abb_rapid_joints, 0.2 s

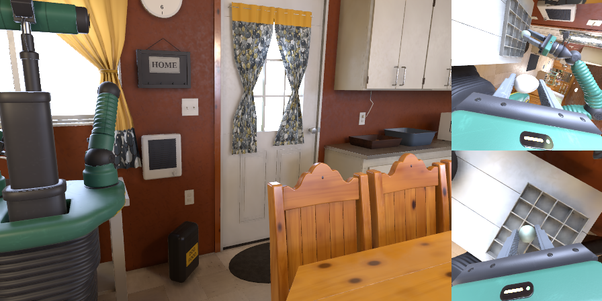R joints 27 27 28 114 2 30 132, 515 -158 838, 23 22 -95, 69 -72 0, 39. L joints 63 14 44 124 49 78 -43, 371 98 1006, 0 -88 -47, 1 -47 88, 54. Torso joints 522. Base. Camera -1234 -184 1307, 90 -39 -20, -40 -92 0
T_ROB_R: MoveAbsJ [26.5,26.7,28.4,113.6,2.2,29.6,132.2], vmax, fine, tool0;
T_ROB_R: g_MoveTo 39.5;
T_ROB_L: MoveAbsJ [63.1,13.8,44.0,124.2,49.3,78.2,-43.0], vmax, fine, tool0;
T_ROB_L: g_MoveTo 54.3;
Set_torso [522.3];
Set_base [0.0,0.0,0.0];

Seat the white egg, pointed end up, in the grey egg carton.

T_ROB_R: MoveAbsJ [25.4,28.7,27.4,114.5,1.6,26.5,132.4], vmax, fine, tool0;
T_ROB_R: g_MoveTo 36.1;
T_ROB_L: g_MoveTo 50.8;
Set_base [0.0,0.2,0.0];
